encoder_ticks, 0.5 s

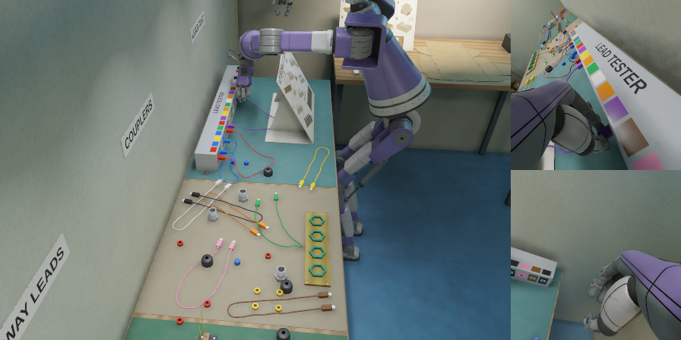R joints 148 69 -95 131 79 -89 70, 441 -239 333, 1 0 -100, 99 -17 1, 23, tips 15 28 124, 24 65 125, 6 66 125, -10 40 66. L joints 114 7 -116 67 86 -100 161, 535 96 52, 0 -1 -100, 18 -98 1, 6, tips 19 -34 126, 21 -59 127, 4 -52 122, -10 -40 65. Torso joints 426. Base. Camera -2 1736 966, 22 -76 -60, -96 -28 -1
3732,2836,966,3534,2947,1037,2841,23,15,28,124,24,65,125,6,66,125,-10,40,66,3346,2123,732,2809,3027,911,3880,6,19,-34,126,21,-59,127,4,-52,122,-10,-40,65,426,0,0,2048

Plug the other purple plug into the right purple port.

3732,2835,966,3532,2947,1038,2841,23,15,27,124,24,65,125,7,66,125,-10,40,66,3342,2116,731,2787,3023,914,3860,0,20,-49,121,21,-49,123,4,-49,120,-10,-40,65,426,0,0,2048
